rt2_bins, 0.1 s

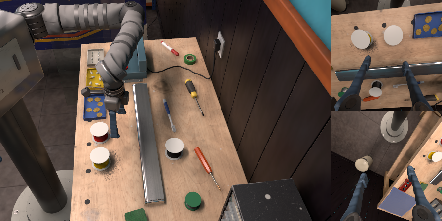R 283 -326 1161, 0 0 -100, 34 94 0, 124. L 461 92 996, 0 0 -100, -28 96 0, 98. Camera 877 -506 1857, -24 62 -74, 92 39 3

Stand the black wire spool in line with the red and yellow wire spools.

0 128 128 128 128 128 128 0 146 131 128 128 127 133 54
